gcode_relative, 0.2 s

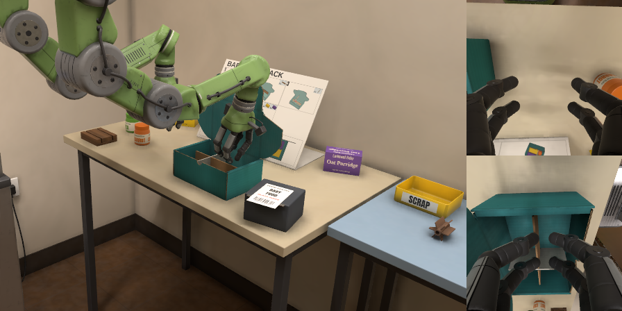R 536 -150 905, 0 25 -97, -100 0 0, 11, tips 18 -14 146, 18 14 146, -18 14 147, -18 -13 146. L 543 140 921, 0 0 -100, -1 100 0, 67, tips 18 42 147, 18 -41 147, -18 -41 147, -18 41 147. Base. Camera -423 -1032 1427, 69 62 -37, 69 -73 5

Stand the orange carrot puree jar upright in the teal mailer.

T1 G91 G1 X0.0 Y0.0 Z0.0 A0.0 B0.0 C0.0 S11.1
T2 G91 G1 X-0.2 Y46.4 Z1.1 A0.0 B0.0 C0.0 S68.0
